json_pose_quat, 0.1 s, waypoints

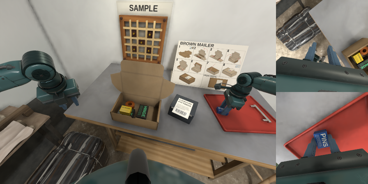R 489 -473 875, 1 0 -100, 93 -36 1, 35. L 411 281 1012, 22 13 -97, 46 -89 -1, 34. Base. Head 0 42. Camera 113 0 1351, 74 0 -67, 0 -100 0
{"right": {"position": [0.489, -0.473, 0.875], "rotation": [0.003, 0.824, 0.567, 0.003], "gripper": 0.035}, "left": {"position": [0.411, 0.281, 1.012], "rotation": [0.035, -0.964, -0.234, -0.124], "gripper": 0.034}, "base": [0.000, 0.000, 0.000], "head": [-0.001, 0.735]}

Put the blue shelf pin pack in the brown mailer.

{"right": {"position": [0.489, -0.473, 0.925], "rotation": [0.003, 0.826, 0.564, 0.002], "gripper": 0.000}, "left": {"position": [0.412, 0.280, 1.012], "rotation": [0.035, -0.964, -0.232, -0.128]}, "head": [0.009, 0.733]}
